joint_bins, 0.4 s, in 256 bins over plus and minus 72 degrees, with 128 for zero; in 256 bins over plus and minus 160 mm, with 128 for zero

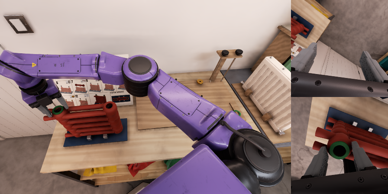R joints 99 -8 86 51 63 112 19, 550 92 246, 0 0 -100, 6 -100 0, 53. L joints 169 1 -19 86 33 -100 12, 469 372 460, 0 0 -100, 0 100 0, 94. Torso joints 835. Base. Head -33 52. Camera 114 -41 694, 52 -34 -78, -54 -84 0

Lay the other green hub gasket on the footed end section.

136 128 129 127 130 135 123 143 128 128 128 128 128 128 128 255 128 128 128 128 128 128
